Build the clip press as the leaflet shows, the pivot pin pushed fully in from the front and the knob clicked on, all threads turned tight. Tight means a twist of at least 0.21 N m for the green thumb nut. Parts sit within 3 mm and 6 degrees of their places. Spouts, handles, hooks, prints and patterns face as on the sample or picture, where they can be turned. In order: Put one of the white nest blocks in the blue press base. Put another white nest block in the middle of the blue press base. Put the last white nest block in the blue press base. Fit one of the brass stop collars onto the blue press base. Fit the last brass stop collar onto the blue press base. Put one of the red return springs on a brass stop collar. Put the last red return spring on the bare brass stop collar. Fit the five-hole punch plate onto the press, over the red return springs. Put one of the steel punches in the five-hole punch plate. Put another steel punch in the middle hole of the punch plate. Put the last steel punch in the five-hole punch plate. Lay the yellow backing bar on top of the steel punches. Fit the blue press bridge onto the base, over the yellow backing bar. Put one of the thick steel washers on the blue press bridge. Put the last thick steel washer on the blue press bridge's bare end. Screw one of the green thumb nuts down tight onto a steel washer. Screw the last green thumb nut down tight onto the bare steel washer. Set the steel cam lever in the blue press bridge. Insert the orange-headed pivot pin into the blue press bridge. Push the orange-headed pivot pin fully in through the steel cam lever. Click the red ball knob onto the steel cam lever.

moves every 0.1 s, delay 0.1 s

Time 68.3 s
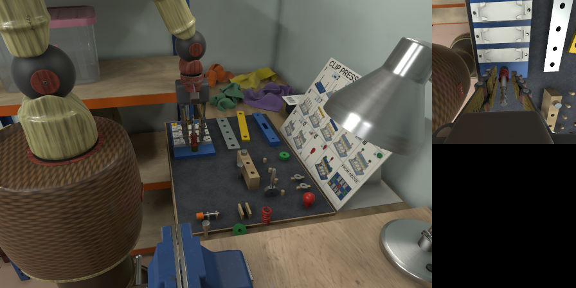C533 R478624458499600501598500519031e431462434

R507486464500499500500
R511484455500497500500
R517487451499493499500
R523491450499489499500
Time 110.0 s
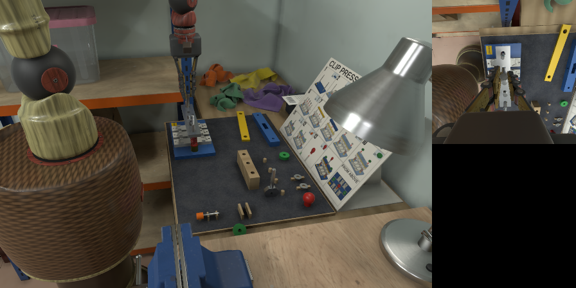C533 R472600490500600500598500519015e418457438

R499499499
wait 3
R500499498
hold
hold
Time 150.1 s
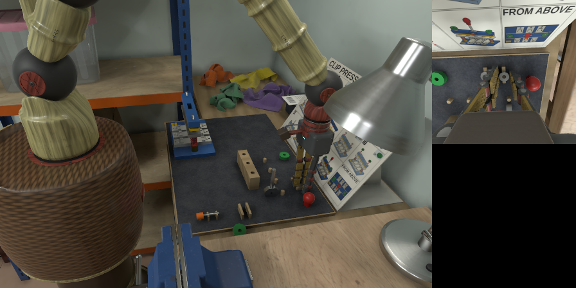C533 R555636416500600500519500402021e480492417

hold
hold
R499499500
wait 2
R499499500501500499510
hold
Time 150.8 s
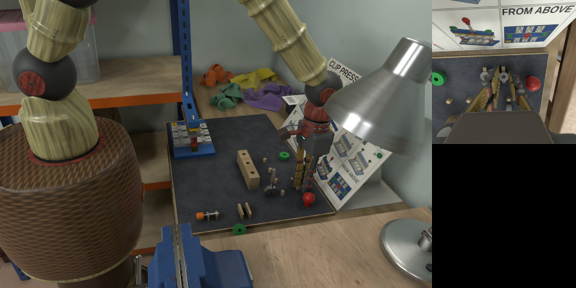C533 R555636415500600500519500402019e480492417

R499499500500500500500
hold
hold
hold
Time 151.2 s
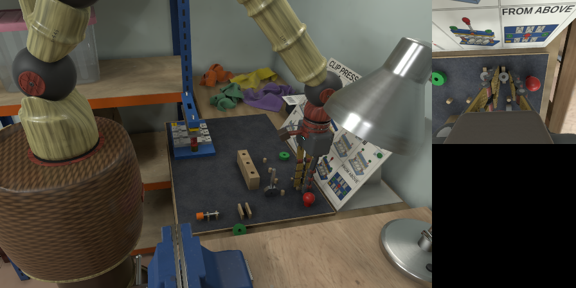C533 R555636415500600500519500402022e480492417

hold
hold
R498496500
R498491500
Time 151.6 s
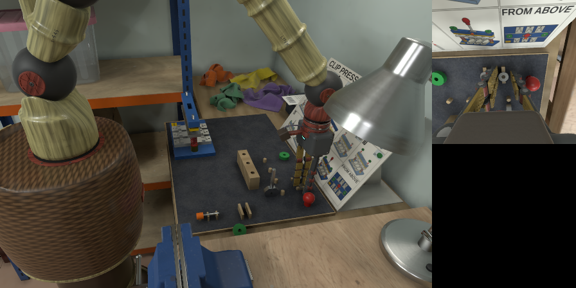C533 R555636415500600500519500402029e480492417

R499486500
R499485500
R499489500
R499494500
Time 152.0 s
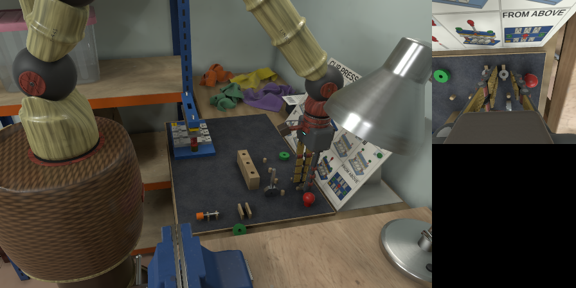C533 R555631415500600500519500402029e478489417

hold
hold
hold
R498502500500500500497
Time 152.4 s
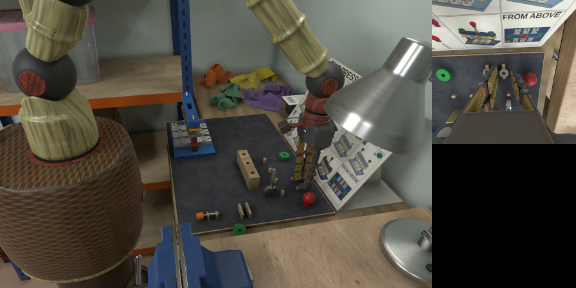C533 R555631415500600500519500402029e478489417

R498506500
R498508500
R499505500
hold
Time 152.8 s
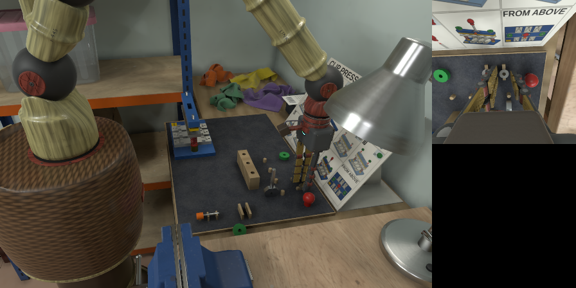C533 R554633416500600500519500402027e479490417

R499499500
R499498500500500499484
hold
R500498500500500500500
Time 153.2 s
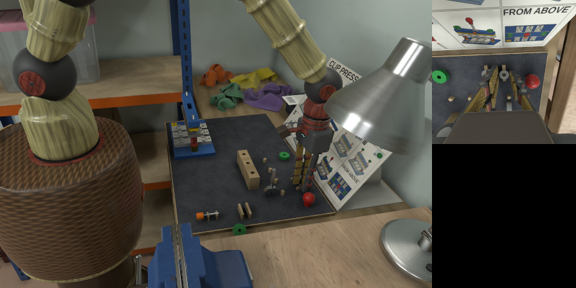C533 R554634416501600500519500402021e479490417

hold
hold
hold
hold
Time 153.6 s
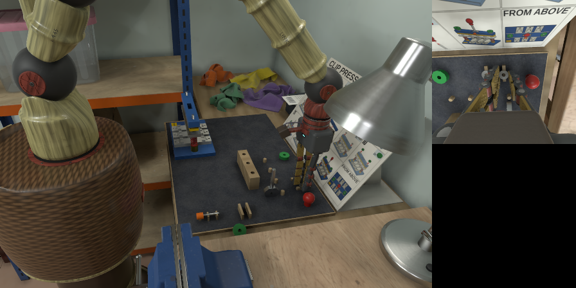C533 R555634416500600500519500402019e479490417

hold
R496489501
R491480503500498500500
R479473511500491500500
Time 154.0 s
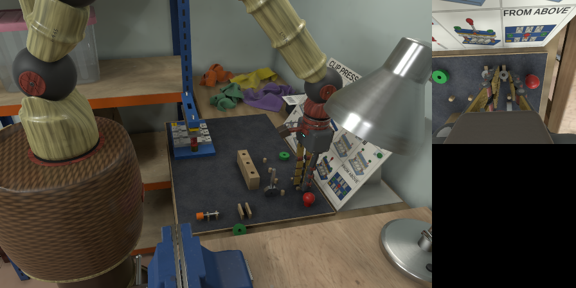C533 R554632416500600500519500402019e476488417

R465474519500484500500
R456476524500476500500
R453477526500472501500
R452479526500470501500
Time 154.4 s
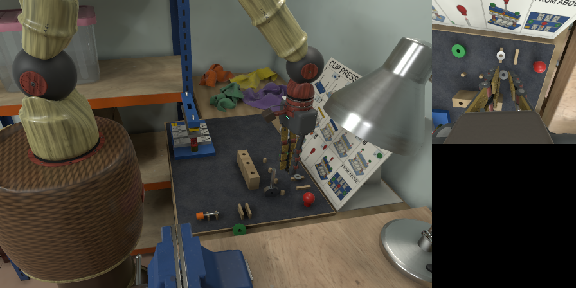C533 R542623422501600500539499408019e467479420

R453479526500469501500
R452479526500469501500
R452478526500469502500
R452478526501469502500
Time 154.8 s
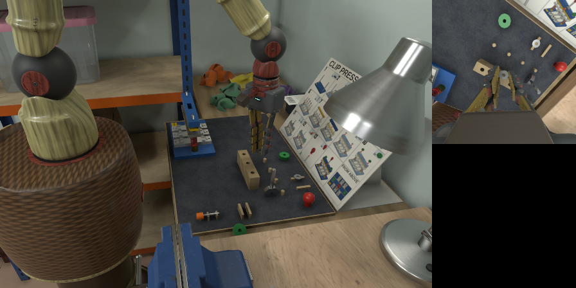C533 R521614434502600499577498436019e446466425

R452478526501469501500
R452478525501469501500
R452478525500469501500
R453478525500469501500
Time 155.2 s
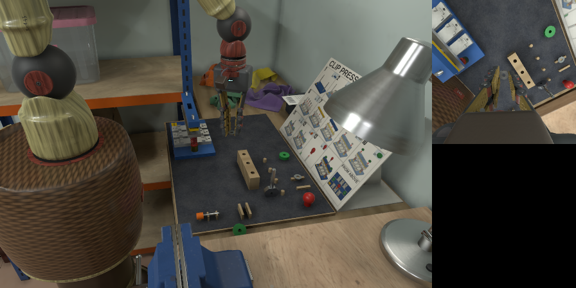C533 R501605445501600500597499475019e428459427

R453479525500470501500
R455482524501475502500
R461488521501482502500
R474498514501490501500
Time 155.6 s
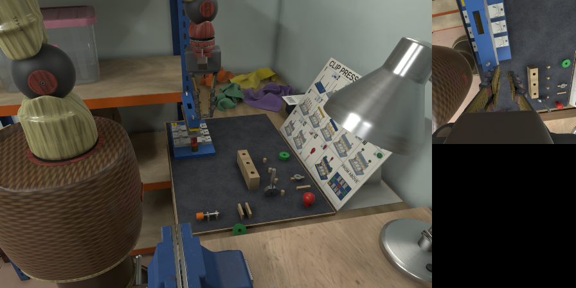C533 R483598455501600500599499513019e412455425

R486506507500496501500
R495507502
hold
R499499499501500500500
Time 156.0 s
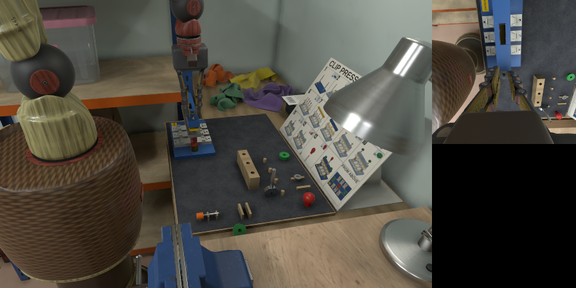C533 R478600458500600499598500519019e412455426

hold
hold
hold
hold
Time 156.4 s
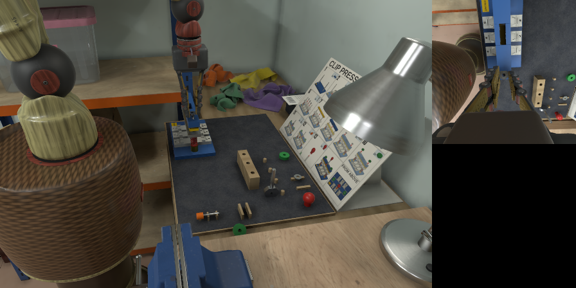C533 R477600458500600500598500519019e412455425

R500499499
R500499498
hold
hold
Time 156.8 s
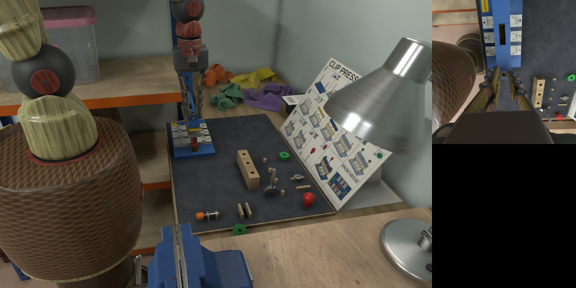C533 R478600458500600500598500519019e412455425

hold
R500499499
R500501499
R499502499
R499503499
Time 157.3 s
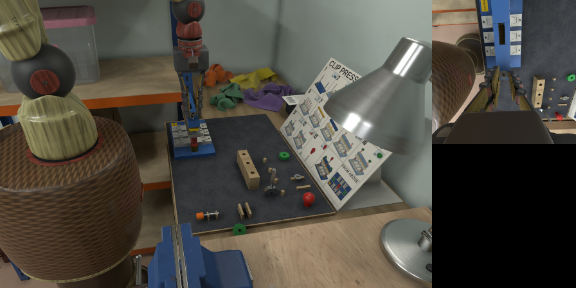C533 R478601458500600500598500519019e412455426

R499502499
R499503499
hold
hold
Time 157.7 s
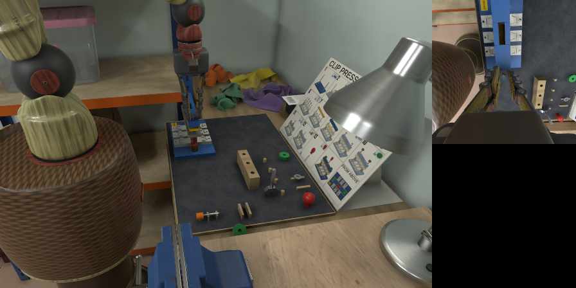C533 R478602458500600500598500519019e414456426

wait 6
R499501498500500500511
R499504498
hold
R499501499
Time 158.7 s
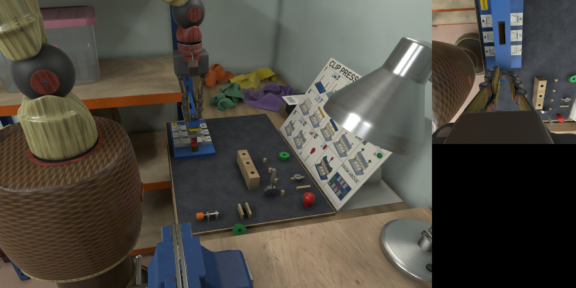C533 R478603458500600500598500519019e415456427

hold
R498499499
hold
hold
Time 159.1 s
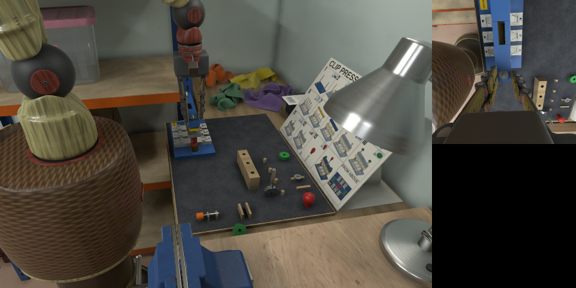C533 R478603458500600500598500519030e415456427

R499489498500500500503
R502480497
R512475494
R522480489
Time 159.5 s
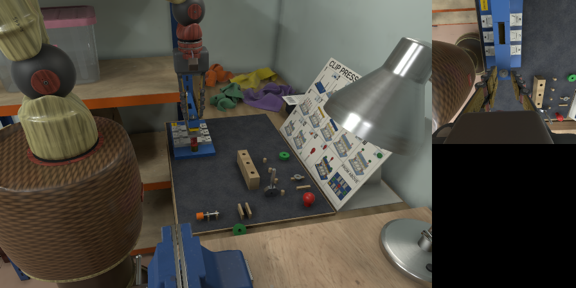C533 R478600458500600500598500519030e412455425

R535494483
R543508480
R546519479
R546522479
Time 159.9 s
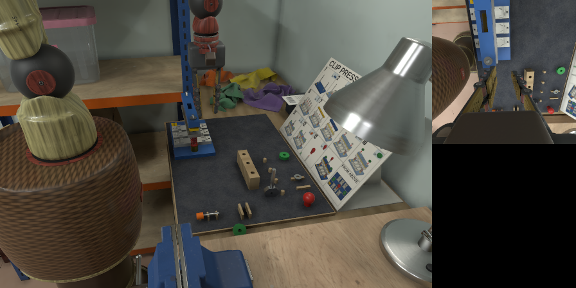C533 R493598451499600501598500519033e424457427

R545523479
R544523479
R544523478
R545523478
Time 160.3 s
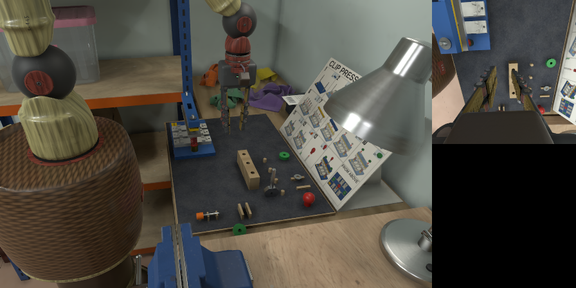C533 R512608443499600501598501519033e443464427

R546523479
R545524480
R545524479
R545523479
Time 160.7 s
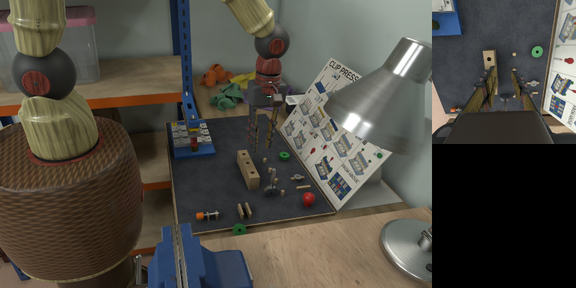C533 R529617436499600500598501519033e457472426

R544522480
R541521481
R533517485
R522511489
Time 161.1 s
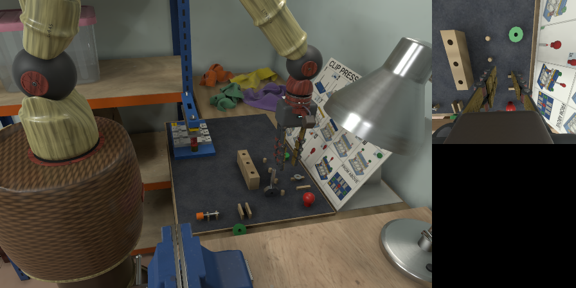C533 R549628427499600500598501519033e475486422

R511504495
hold
hold
hold
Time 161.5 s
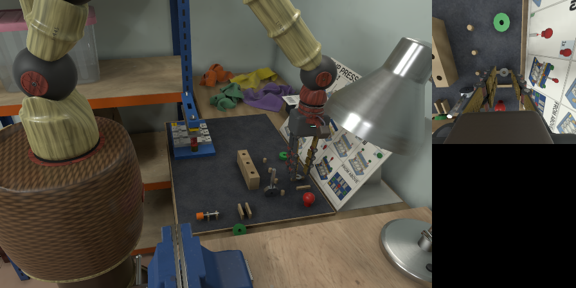C533 R553630425500600500598500519033e477488422

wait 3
R499499500
hold
hold
R500498500
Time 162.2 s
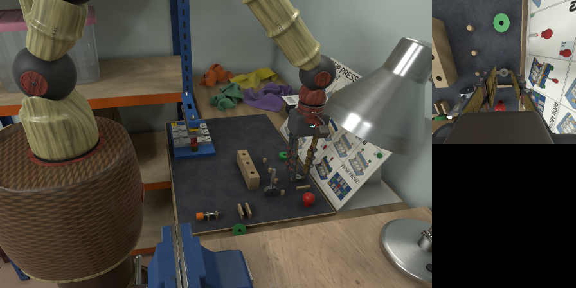C533 R553630425500600500598500519033e477488422

hold
R499500500
R499505499
R499508499500499500477
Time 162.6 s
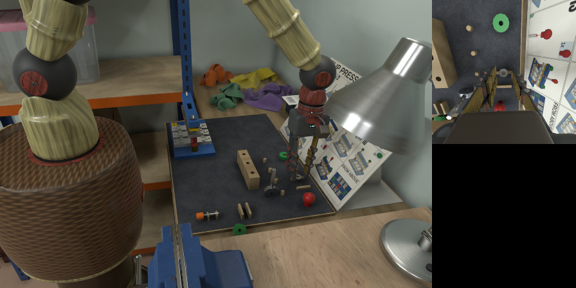C533 R553631426500600500598500519033e477488422

R499507499
R499504500
hold
hold
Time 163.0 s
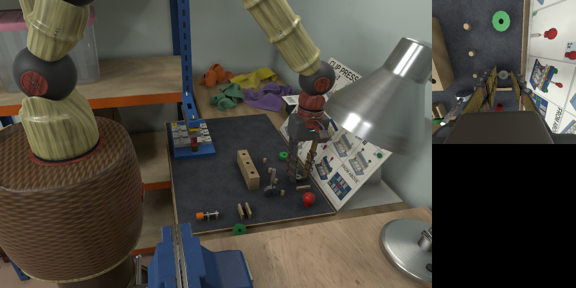C533 R554634426500600500598500520033e478490422

hold
R499499499
hold
hold
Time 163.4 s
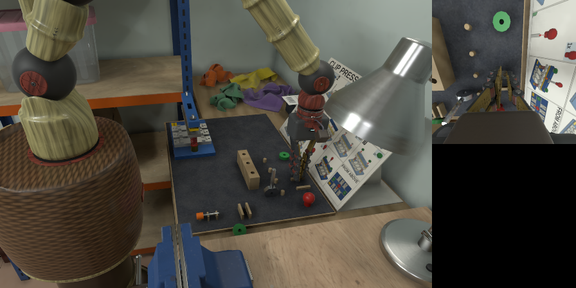C533 R553634426500600500598500520010e478490422

hold
R499499499
hold
hold
hold
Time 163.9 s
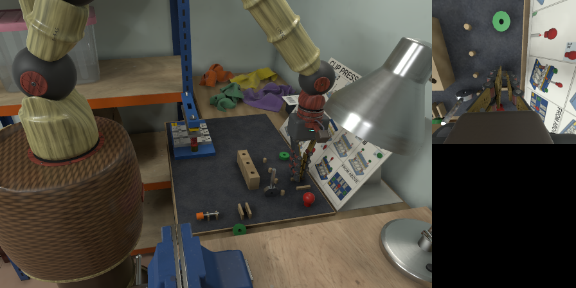C533 R554634425500600500598500520010e478490422

R499498499
hold
hold
hold
R499498500500500500523
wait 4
